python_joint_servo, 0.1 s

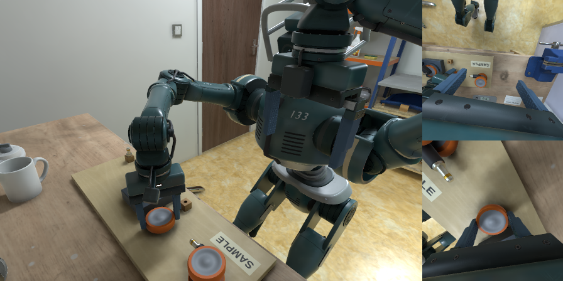R joints 107 2 -102 63 -69 88 -18, 517 28 40, -1 0 -100, 97 -23 -1, 64. L joints 158 41 -121 93 -42 107 -135, 361 229 277, 0 0 -100, 0 100 0, 110. Torso joints 266. Base. Camera 663 420 449, -52 -72 -47, -82 58 2
right.servo_j([1.873, 0.036, -1.774, 1.102, -1.207, 1.545, -0.308])
right.gripper.move(0.064)
left.servo_j([2.757, 0.718, -2.118, 1.626, -0.728, 1.861, -2.354])
left.gripper.move(0.110)
torso.move(0.266)
base.move(0.000, 0.000, 0.000)

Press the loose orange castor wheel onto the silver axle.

right.servo_j([1.933, 0.023, -1.749, 1.051, -1.166, 1.612, -0.339])
right.gripper.move(0.054)
